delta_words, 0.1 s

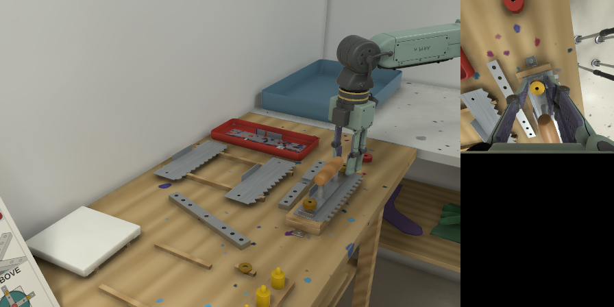R 262 486 988, -1 100 0, 65 0 -76, 34. Base. Camera 1366, 0 43 90, 100 0 0

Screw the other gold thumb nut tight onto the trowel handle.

R up 27 tipaway 0 B500500500
